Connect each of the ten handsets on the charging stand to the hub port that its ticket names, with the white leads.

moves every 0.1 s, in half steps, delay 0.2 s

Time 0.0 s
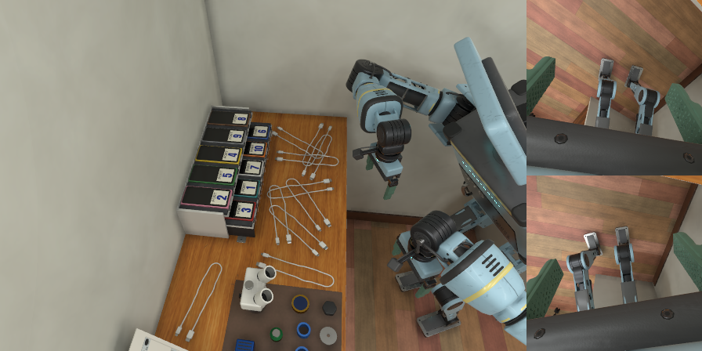C551 R578736427500600500473500596110e574693503 L584734351500600500472500596110e634691295

hold
B502501497
B506505490
B511510481
B517515471
B523519462
B528523454
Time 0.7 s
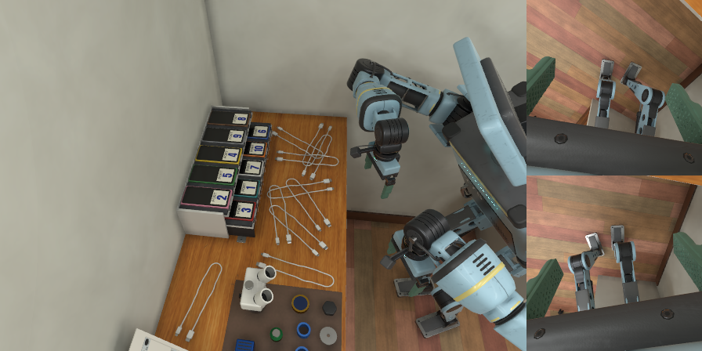C551 R576736428500600500479500598110e576693504 L577734352500600500477500597110e624691293

B533527446
B536529440
B539531436
B541532432
B542533431
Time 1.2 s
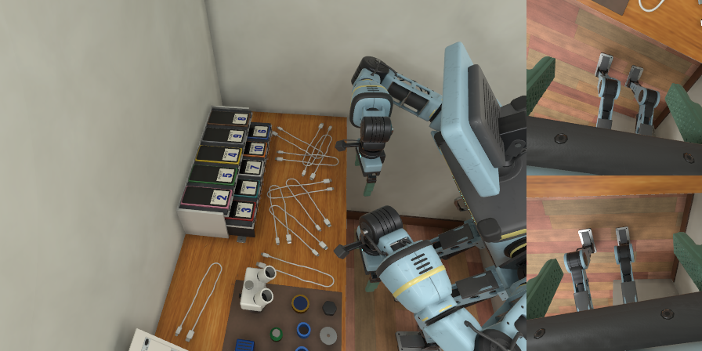C551 R565736433500600500500500600110e581693507 L551734358500600500498500600110e584691290

B543534429
B543533430
B542533431
B539531436
B537529439
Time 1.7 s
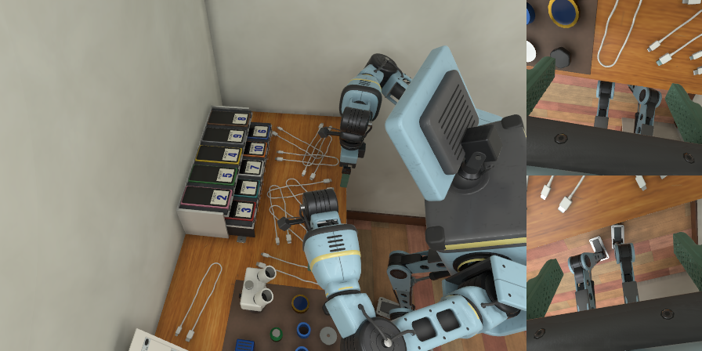C551 R553736442500600500526500597110e588693509 L519734373500600500525500597110e534691299

B534527445
B529523452
B523519460
B518515469
B513511478
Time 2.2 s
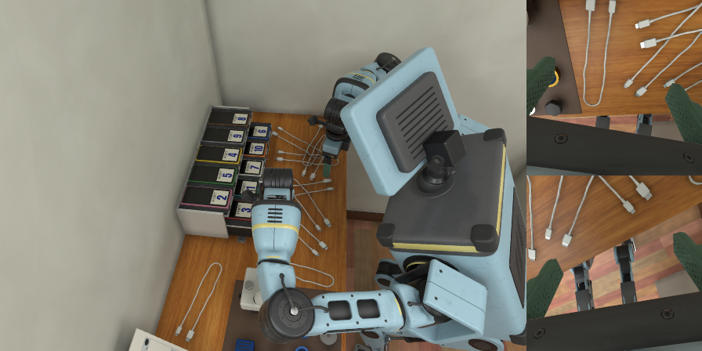C551 R545736451501600500544500590110e593693510 L499734390501600500543500590110e499691315

B507506489
hold
hold
hold
hold
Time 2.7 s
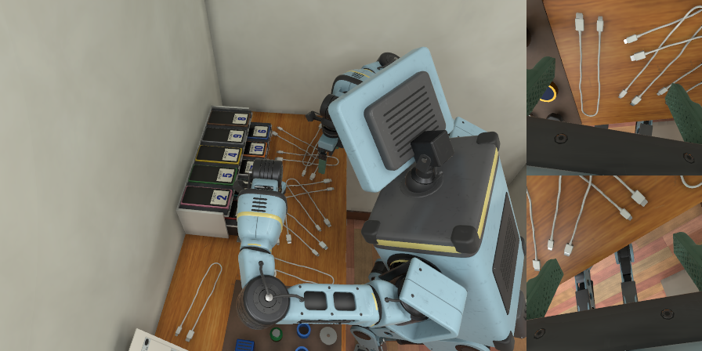C551 R544736453500600500548500588110e594693510 L496734394500600500547500588110e492691319

hold
hold
R502500496498500500500
R504502490496498498500
R507502484492496498500
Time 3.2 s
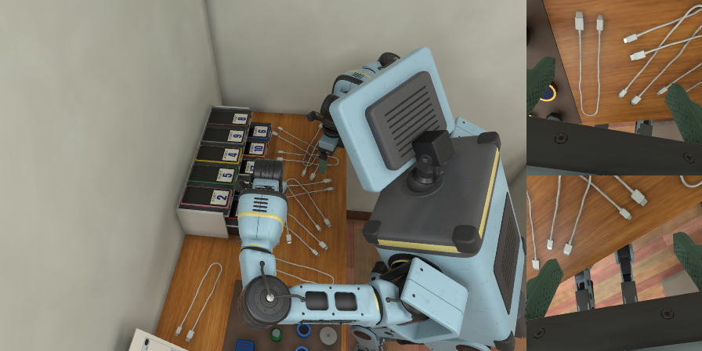C551 R545736452500600499548500588110e594694510 L496734394500600500547500588110e492691319

R509502478488496495500e502502502
R513504473484496493500e506500504
R516502465480494493500e502504502
R520500457476494493500e502506502
R522498451472494491500e500504500
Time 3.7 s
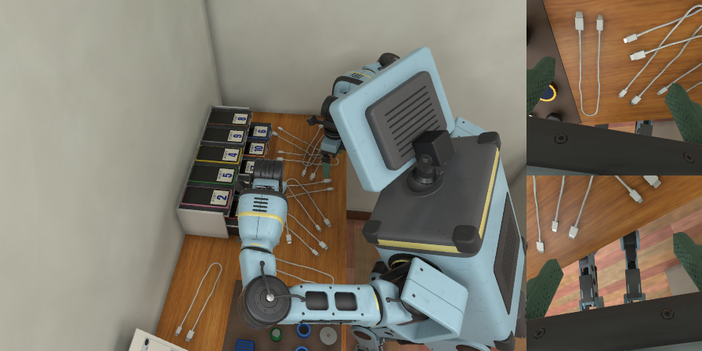C551 R547737446505599487545509589110e594694510 L496734394500600500547500588110e492691319

R525494447470494491500e502506502
R527488443467494488500e502506502
R529482437463496488500e504510504
R529476433459498486500e502508502
R529468433457500484500e504510504
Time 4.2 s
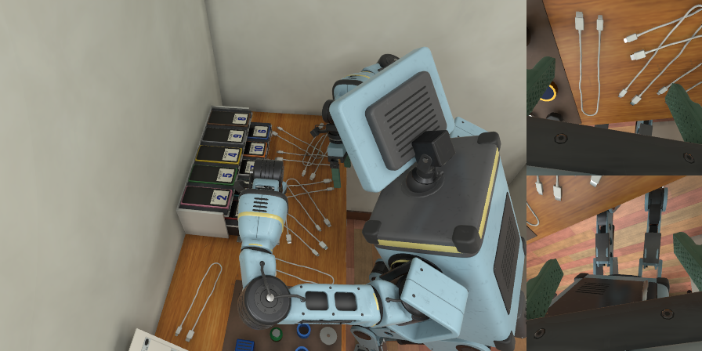C551 R554734430515590459542531585110e595696511 L495734394500600500547500588110e492691319

R527460435455502484500e506508504
R525452435455504482500e506510506
R521442437453508480500e508512508
R517434443451512478500e508514506
R508428448451516476500e508514506
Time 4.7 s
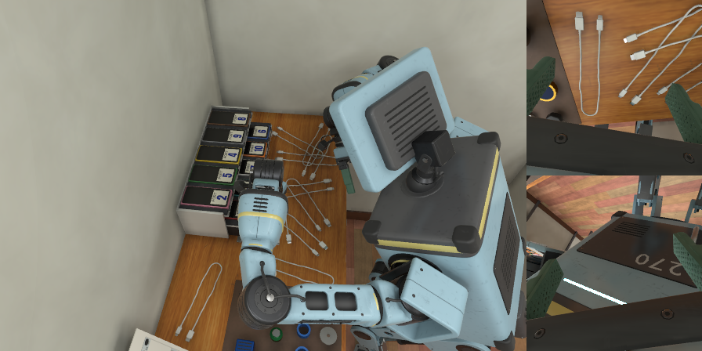C551 R561722412525562426552556565110e596698512 L495734394500600500547500588110e492691319

R498424456451520472500e510516508
R488422463451524470500e510514506
R477422473456526466500e510514506
R467424482458528462500e508518506
R456430492458532460500e508520508
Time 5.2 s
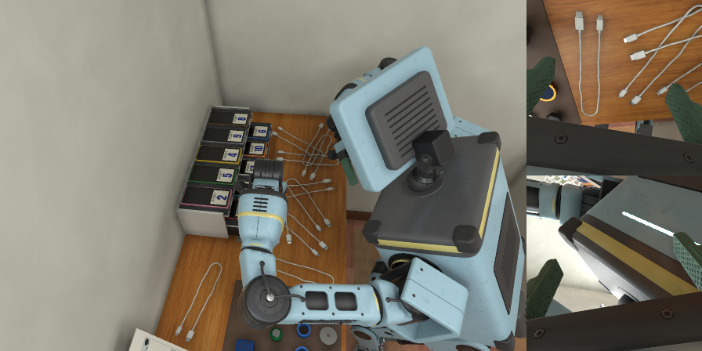C551 R559702401518517403577559525110e598701513 L495734394500600500547500588110e492691319

R448438502462534458500e512514509
R441450509466534452500e510516506
R433462517468534448500e512516509
R429476525471534443500e510514504
R424490530475532439500e508514504
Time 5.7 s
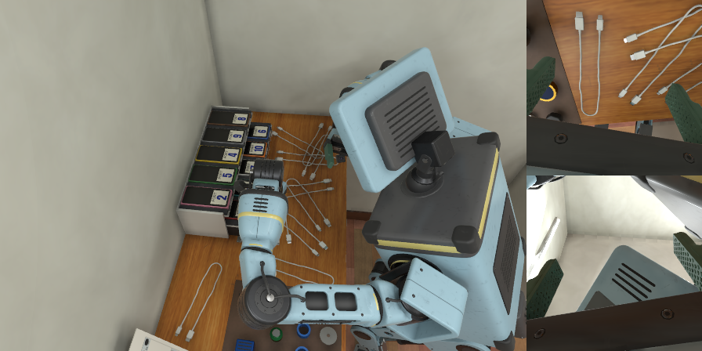C551 R545686402486482403596523482110e600705515 L495734394500600500547500588110e492691319

R422504532477530433500e502518502
R422516532477528427500e498516500
R427528529478526421500
R431544527478526415500e490504496
R439558521480524411500e482510493
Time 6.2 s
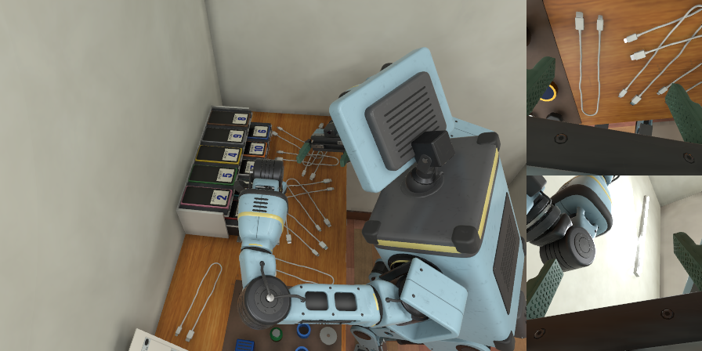C551 R524689411448485416579455459110e601708515 L495734394500600500547500588110e492691319

R451566516480520409500e478506491
R465568510482518413500e477502489
R482568505486518415500e473504487
R496570500488516417500e473504487
R508568496492516420500e471500485
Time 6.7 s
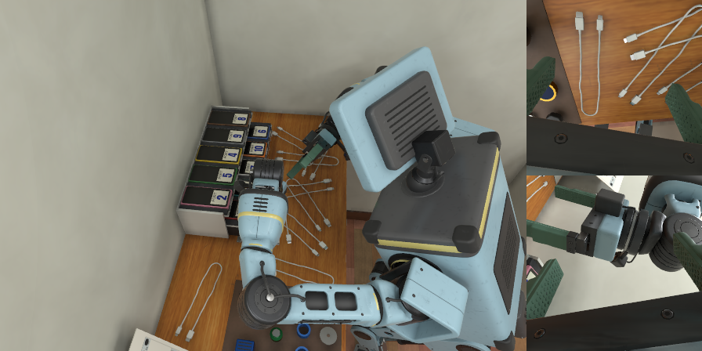C551 R513706414435522428510408463110e595709513 L495734394500600500547500588110e492691319

R520562495496514426500e473498485
R528562497499512430500e475500485
R536556498503508434500e475500485
R540552500507506438500e477496485
R542550502509506442500e479502487
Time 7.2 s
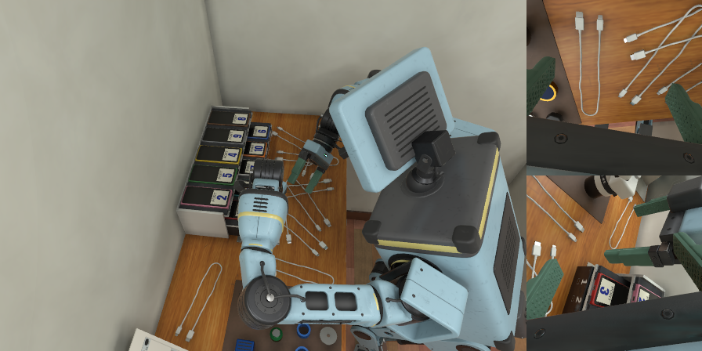C551 R519723413455559433443423470110e588710509 L495734394500600500547500588110e492691319

R544542506510504448500e481502487
R544540510512502453500e481506487
R542532510514500459500e483500487
R539530512514498463500e484504489
R535524514514498467500e484506489
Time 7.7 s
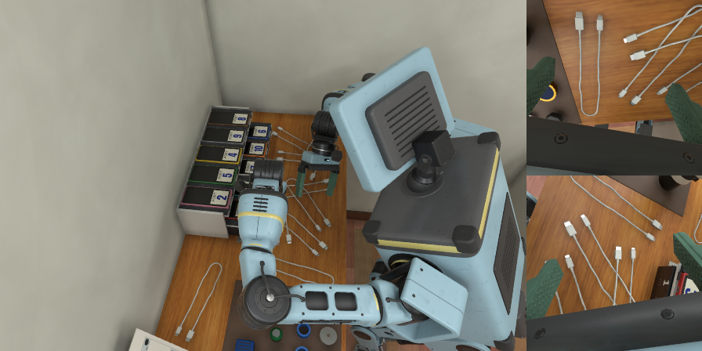C551 R531735415487580441414462466110e583710506 L495734394500600500547500588110e492691319

R533522512512498469500
R529516511511498475500
R527514511509498478500
R522508509509498482500
R516506509507498484500e492504494
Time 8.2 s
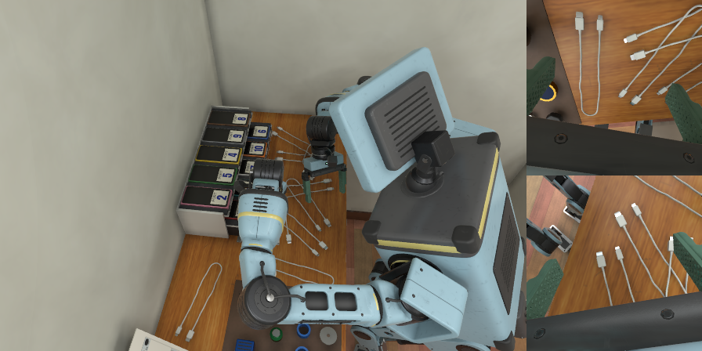C551 R539740418511586450408489462110e580711504 L495734394500600500547500588110e492691319

R514504507505498488500e494508496
R510504504504498492500
R506502502
hold
hold
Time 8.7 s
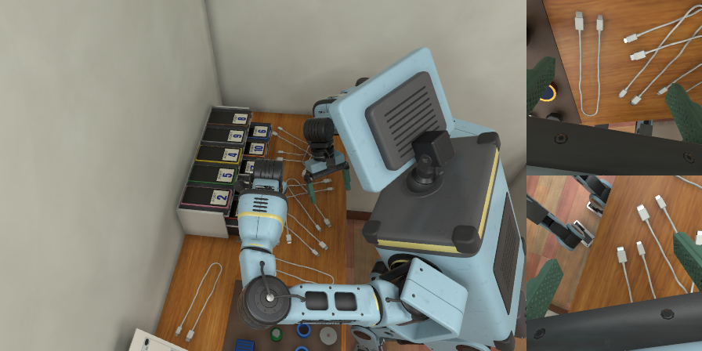C551 R543741420520587454408500461110e579712503 L495734394500600500547500588110e492691319

R500506500500500500472 L500496496500504500500
R498538500 L499472474504526506500
R498574500500500500460 L500450450509548512500
R500590500500500500467 L503448432513558515500
R500590500500500500460e510548502 L508460422513558513500
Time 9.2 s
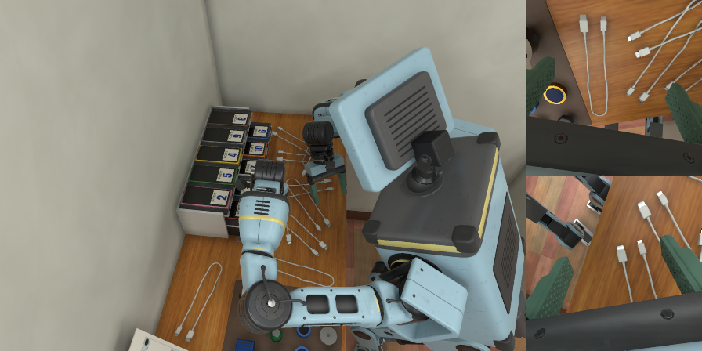C551 R543750420520587454408500461073e580717503 L496729389496600504563500578110e493690312

R500592500500500500467e510542502 L512472414514558511500
R500586500 L516478413516558509500
R500552500 L518480413516556507500
L518478413516556505500
R498500500 L518478413518558503500
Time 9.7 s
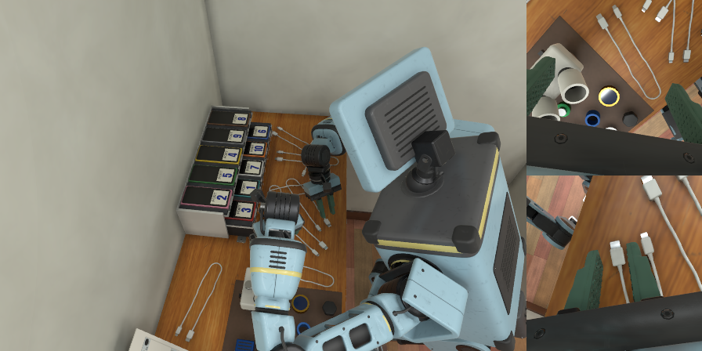C551 R543771420520586454408500460025e582728503 L499721366492597522594500534110e503697283

R500500500 L520480413518558501500
L520480411516556501500
L520480417516552499500
R500500500 L512488449510534498500
L503496484
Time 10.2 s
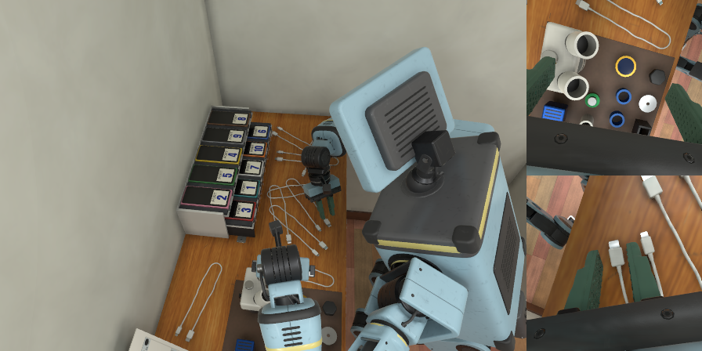C551 R543771420520587454408500461025e582728503 L505715342507592539598500481110e522707261

hold
hold
R500520502
R502538504
R502540504498500500500
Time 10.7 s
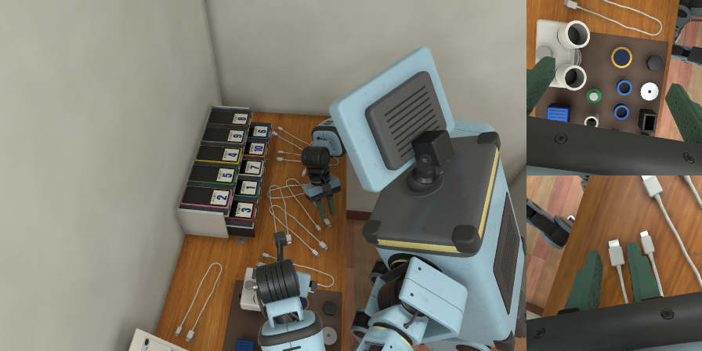C551 R543773420520587454408500460025e582729503 L505714340509591540597500476110e523707260

R500534502
R500528500
R498522500
R500512500
R500510500
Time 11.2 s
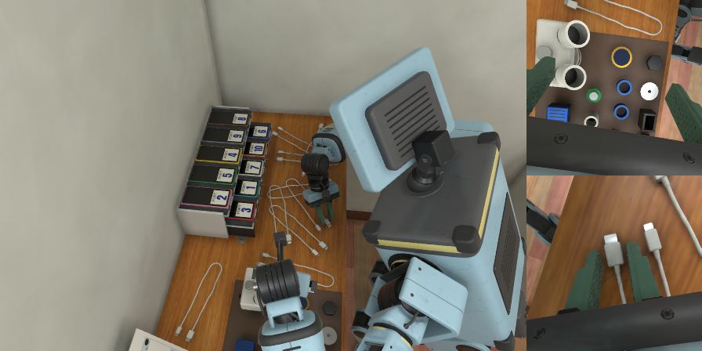C551 R543781421520586453408500460026e583734503 L505714340509591540597500476110e523707260

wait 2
R500506500
R500504500502500500474
R500502500
L500500500
hold
R500500502500502500500
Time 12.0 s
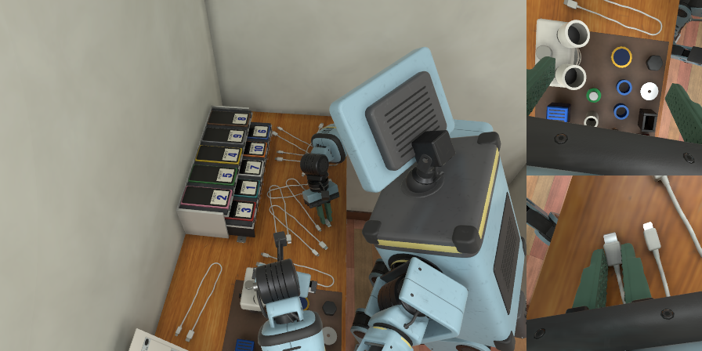C551 R543781421520587454408500460015e583733503 L505714340509591540597500476110e523708260

R495484520498520500500e523484521
R490468542498540500500
R485468557500552500500
R483478565500560500500
R481482567498562500500
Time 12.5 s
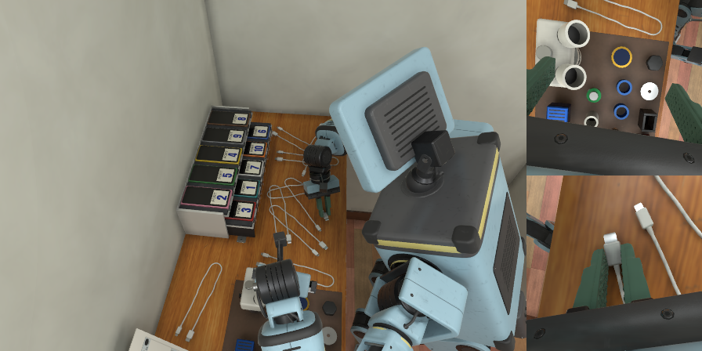C551 R541776429508586450401500485015e591730509 L505714340509591540597500476110e523708260

R477484567498562500500
R473486567500564500500e557480525
R469488567500564500500e547480518
R463492562500562500500e537488514
R459496562500564500500e524492507
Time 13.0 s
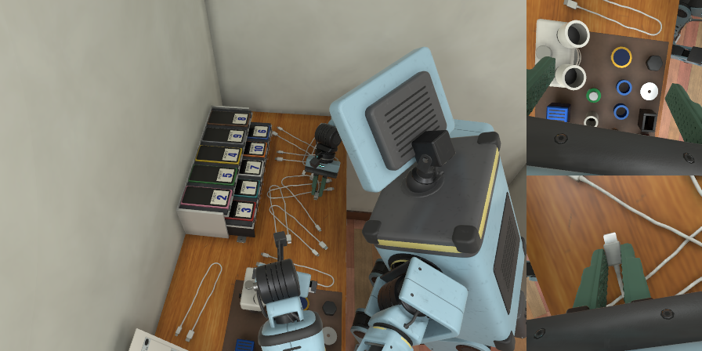C551 R534772447478586454410500544015e608726517 L505714340509591540597500476110e523707260

R453498560500564500500e514496505
R449500558500564500500e502494502
R446504549500564500500
R444506539500564502500
R438508531500564502500
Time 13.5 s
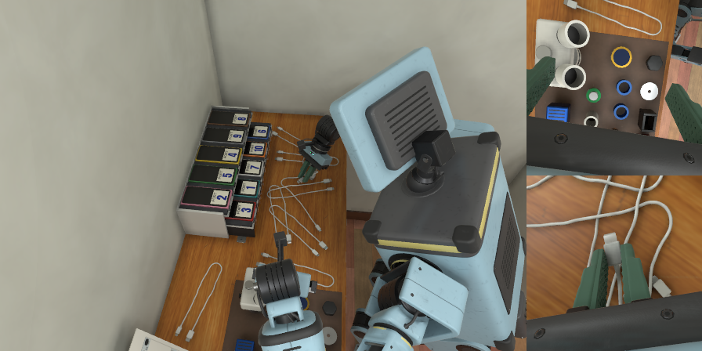C551 R521772463456586474451500587015e610724518 L505714340509591539597500476110e523707260

R435510523500564500500
R431514517500564500500
R431514513500558500500
R441510509500538500500
R456506506500516502500e461498478
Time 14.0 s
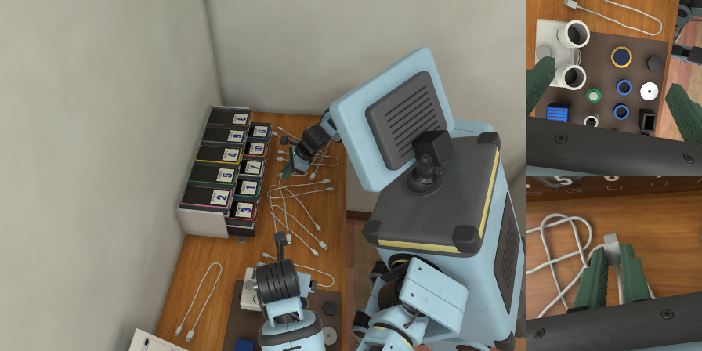C551 R503775469449586503507500600015e594728511 L505714340509591539597500476110e523707260

R476504503500504502500
hold
R500500500
hold
hold
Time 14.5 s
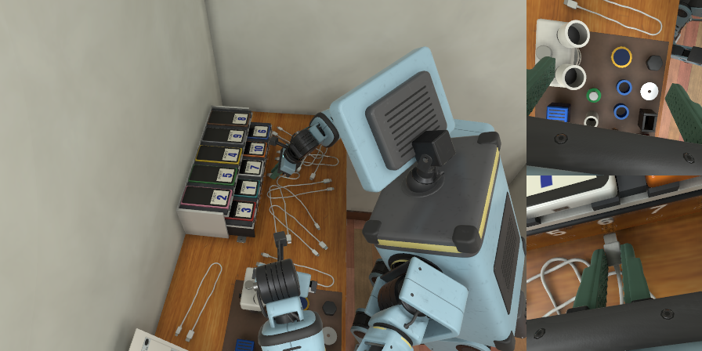C551 R497776470449585507514500599015e589728508 L505714340509591540597500476110e523707260

hold
hold
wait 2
R498500502
R494500504
R490500504
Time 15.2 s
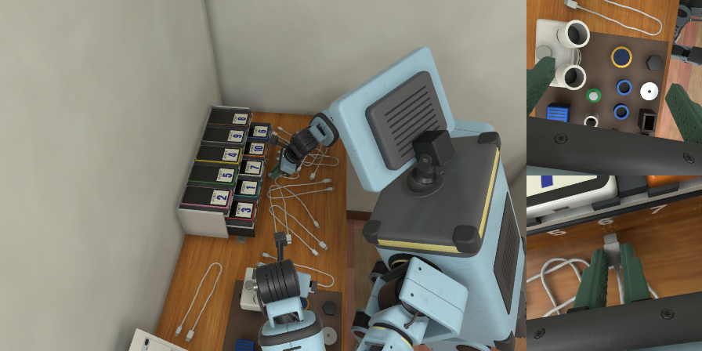C551 R497776470449586507514500599015e589728508 L505714340509591540597500476110e523707260

R486500501
R482500501
R478500503
R474500503
R472500505
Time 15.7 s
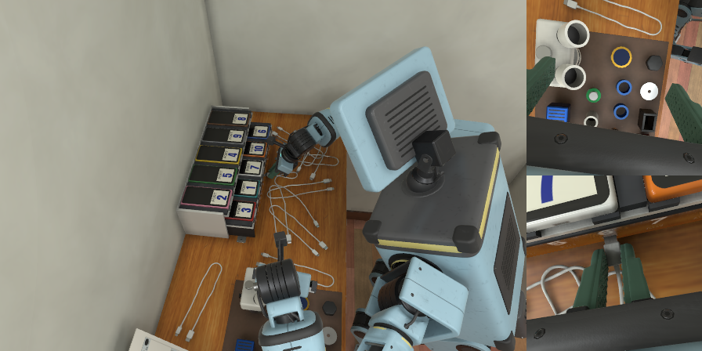C551 R495776471449586507514500599015e587728507 L506714340509591540597500476110e523707260

hold
R480500505
hold
hold
hold
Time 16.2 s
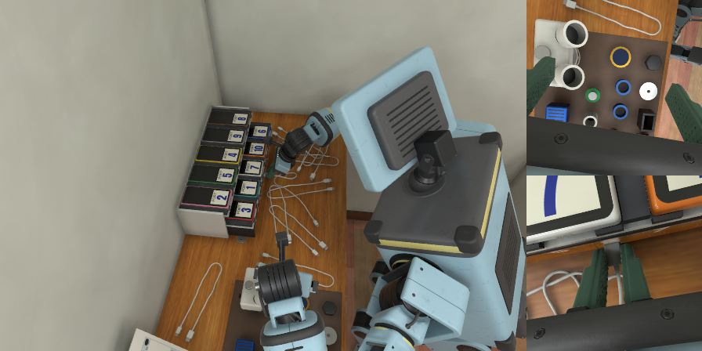C551 R493776471451587507514500599015e586728506 L506714340509591540597501476110e523707260

R488500503
R494500502502502506510
R496500502502500504507
R500502498500500502500
hold
R504496498
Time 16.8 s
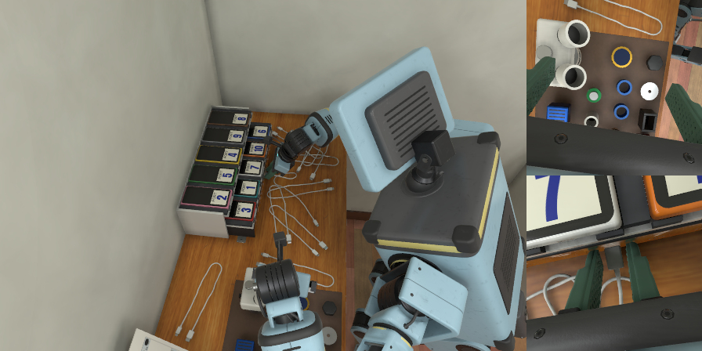C551 R493776471449586508515500599022e586728507 L505714340509591540597500476110e523707259

R516478493500494500500
R531456481500486500500
R528446461500466500500
R517448439500446500500e502470506
R512464422500436500500
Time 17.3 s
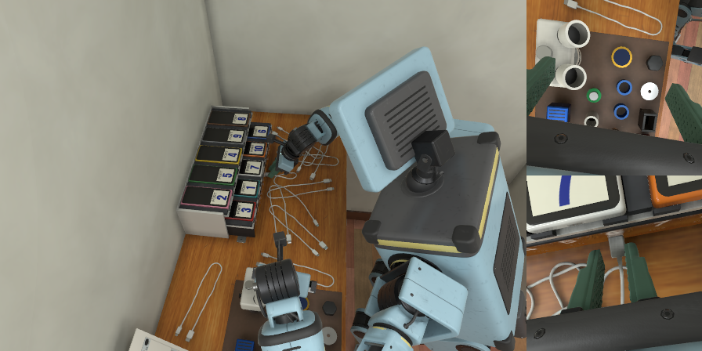C551 R497769468448586503507500600022e589725509 L505714340509591540597500476110e523707260

R514482413500434498503
R516492409500436498500
R516498409500436500500
R516500409500436500500
R516500409500436500500e461502470
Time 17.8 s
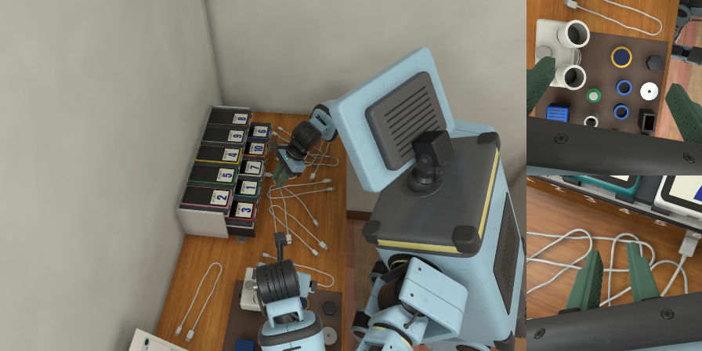C551 R501762445456586474450500586025e584723506 L505714340509591540597500476110e523708260

R518500407502434500500
R518502411502434500500
R520510415500436500500
R518520419500436500500
R517536427500436500500
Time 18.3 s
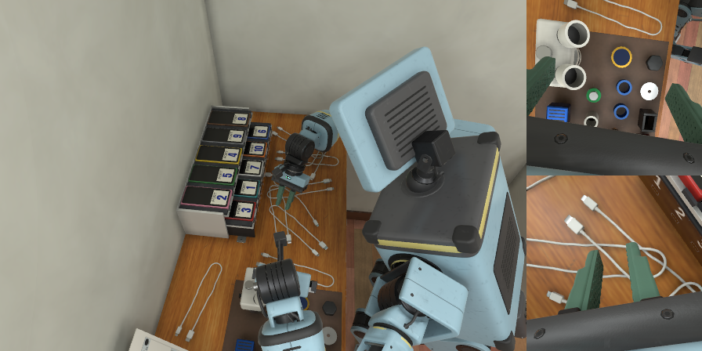C551 R506763421479586454409500542025e572725496 L505714340509591539597500476110e523707260

R515548437500440500500e461522444
R510534462500462500500e476512463
hold
hold
hold
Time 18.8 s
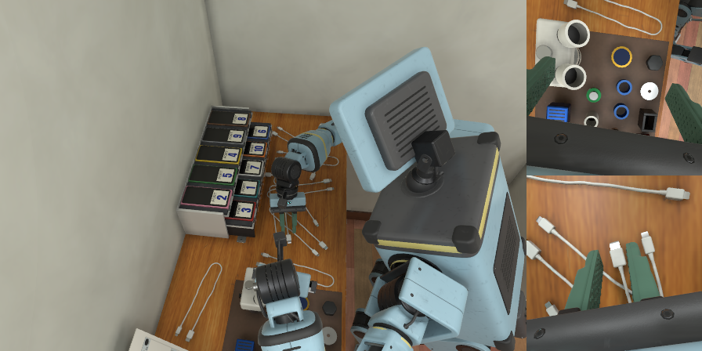C551 R509771405503586450400500495025e564730484 L505714340509591540597500476110e523707259

R498520504502496500500
R498540508502492500500
R500542508
R500532504500498502500
R500526502
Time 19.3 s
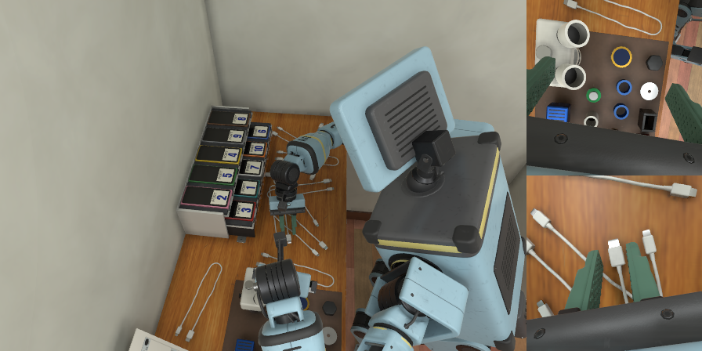C551 R509777406504587450400501492025e565733484 L505714340509591540597500476110e523707259

R500522500500500500500
R500514500
hold
hold
R500508498502500500475
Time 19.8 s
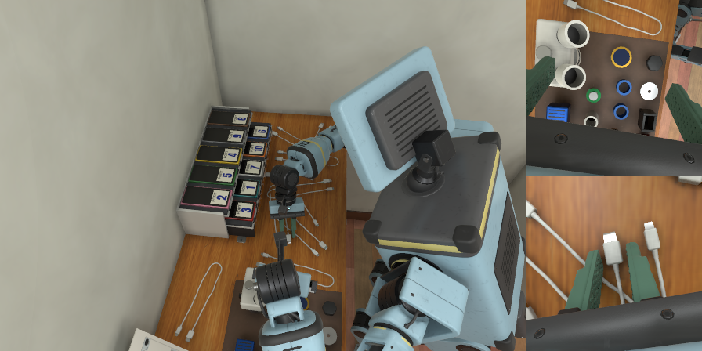C551 R509781407504587450400500492025e565735484 L506714340509591540597500476110e523707259

hold
hold
hold
R498504500500502500500
R496484502498518500500
R494462508498538502500
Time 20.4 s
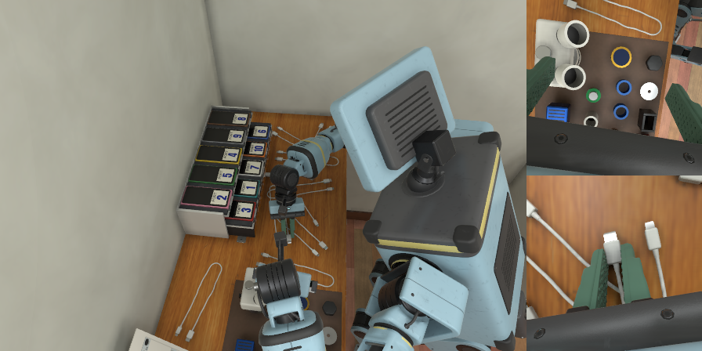C551 R509781407505587451400500492015e565735483 L506714340509591540597500476110e523707259

R491460516498550502500e520474537
R489472523498558500500
R487486529498560500500
R484492533498560500500
R484496537496560500500
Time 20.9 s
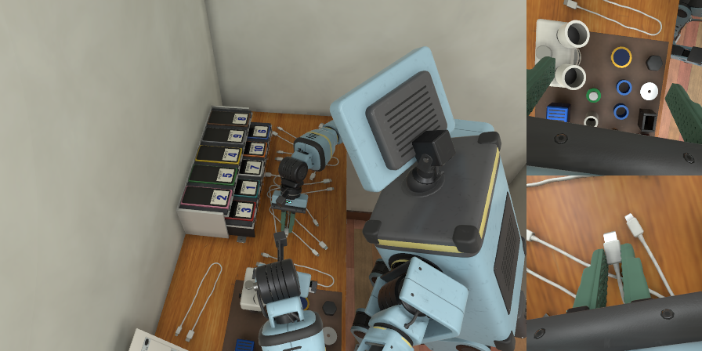C551 R507774411483586452405500533015e571730492 L505714340509591540597500476110e523707259

R484498539498560502500
R484500541498560502500
R484500541498560500500e509492512
R484500541498560500500e506498506
R486498543500560502500e502504500
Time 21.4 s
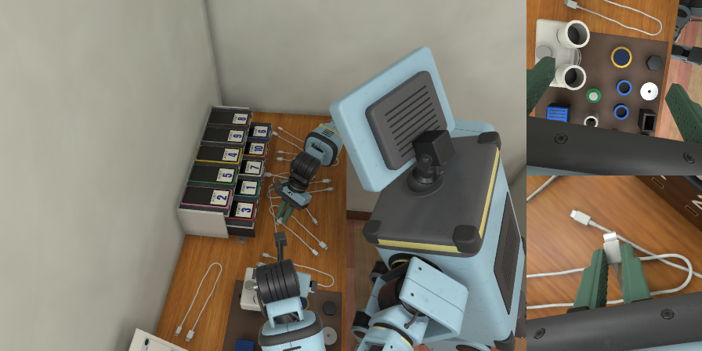C551 R503773421459585467438500578015e576730498 L505714340509591540597500476110e523707259

R488502541500560502500e498506496
R488504541500562502500e492506492
R488508539500560502500e489510485
R486512537500556502500e485512481
R475512527500540502500e483512479
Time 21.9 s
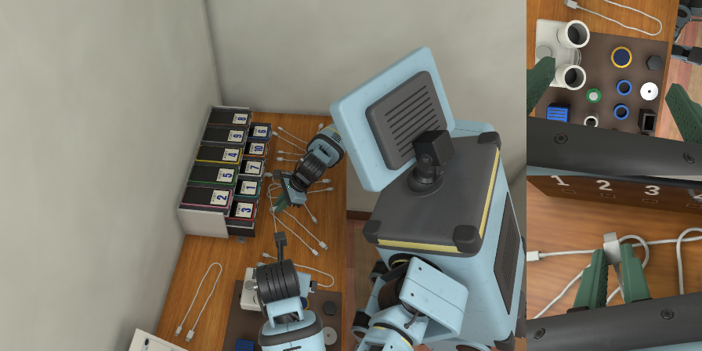C551 R499774433446584495490500600015e575731496 L505714340509591539597500476110e523707259

R469510515500520500500e485504483
R478504505
hold
hold
hold
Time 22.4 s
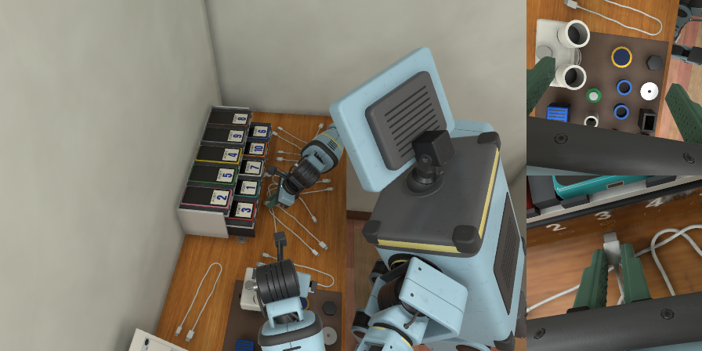C551 R493776438446584509515500599015e572733493 L505714340509591540597500476110e523707260

R496502502
R490502504
R488500503
R486498501
R482498501
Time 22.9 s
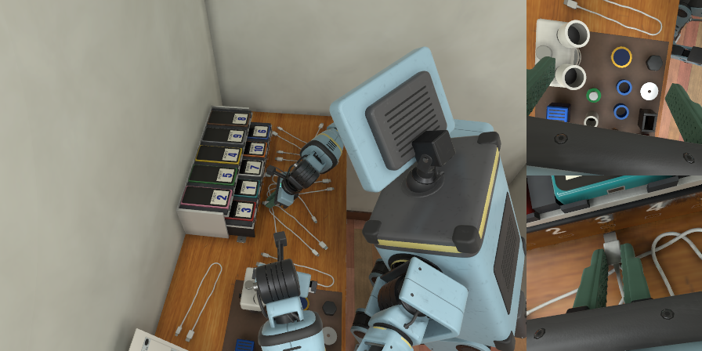C551 R492776438446584508515500599015e571733492 L505714340509591540597500476110e523707260

R478500503
R474500505
R472500505
hold
R480500505
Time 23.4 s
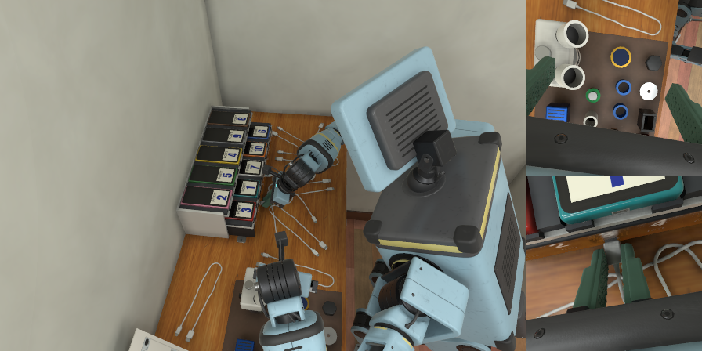C551 R489776439447585508515500599015e570732490 L506714340509591540597500476110e523707260

hold
hold
R488500503
R496502502500500506510
R496500502500500506507
hold
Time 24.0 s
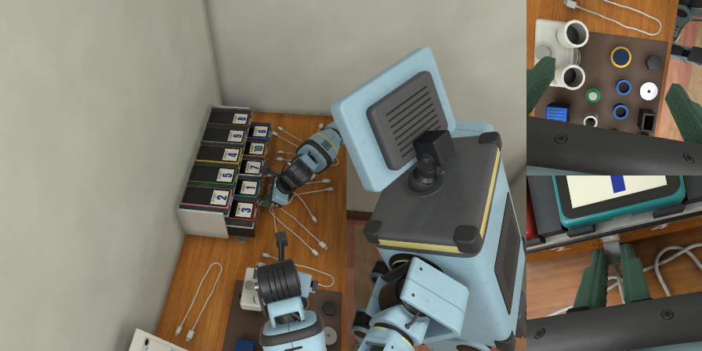C551 R489776439447584508515500599017e570732491 L505714340509591540597500476110e523707259

R500500500
R504496498
R520480495500496500500
R534462492500488500500
R539456482500468498500e519472529
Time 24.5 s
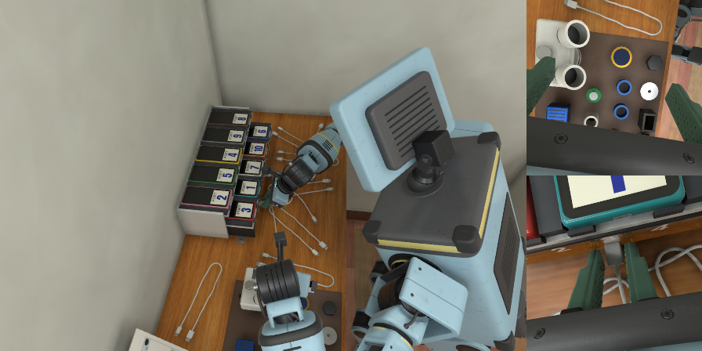C551 R490774438445583508514500599022e571732492 L505714340509591540597500476110e523707259

R533462472500450498500e521470529
R532466465500440498500
R534474464500440498500
R536484462500440498500
R540492458500438498503
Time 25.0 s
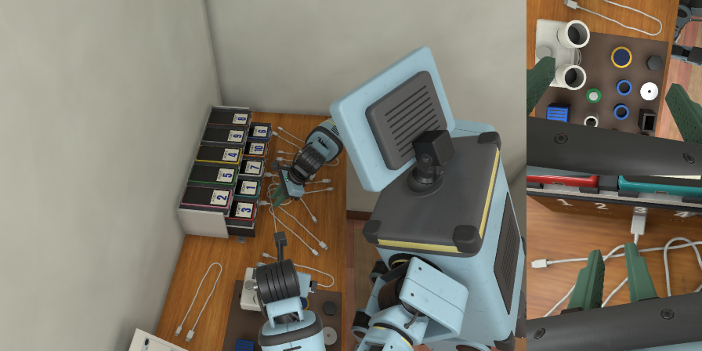C551 R500764431448584484470500595022e576726499 L505714340509591540597500476110e523707259

R542496458500440500500
R542498456502440500500
R544500458502438498500
R544502458502438498500e492500494
R544502458502440498500e488498491
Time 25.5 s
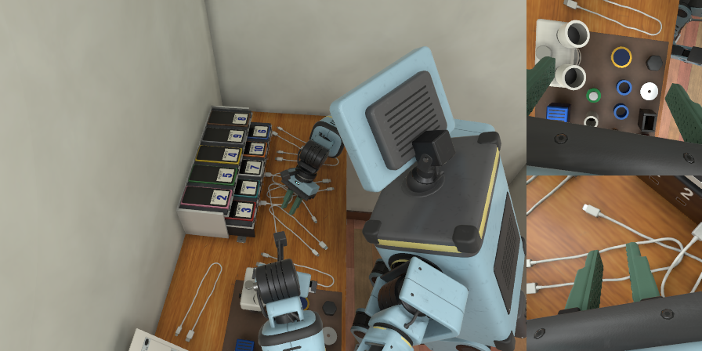C551 R511763419466585460423500564025e578727500 L505714340509591540597500476110e523707259

R544500460500440500500e485502485
R544500462500440500500
R546502462502438500500
R546506462502438500500
R544510464502440500500
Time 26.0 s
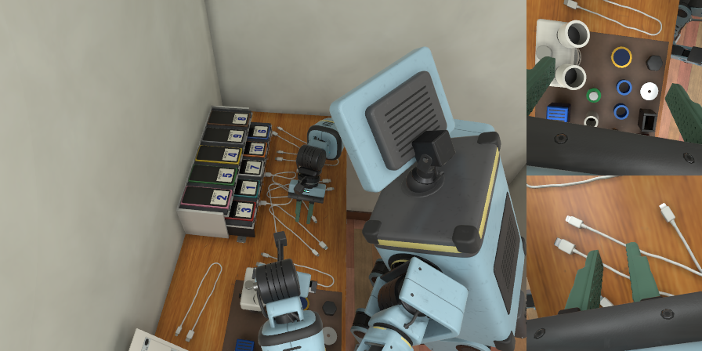C551 R523763408494586449401500512025e574728496 L505714340509591540597500476110e523707260

R540516468502440500500
R537522472502438500500e470510461
R535530474502440500500e472508461
R531534477502446500500
R519522485502466500500
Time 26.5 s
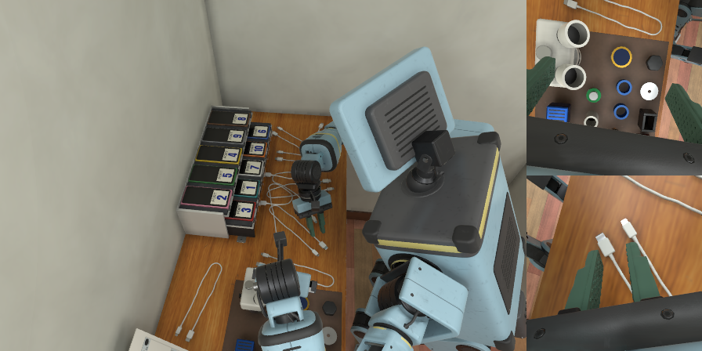C551 R534768400522586455410500456025e566731486 L505714340509591539597500476110e523707260

R506508494500488500500
hold
R500500502
hold
hold
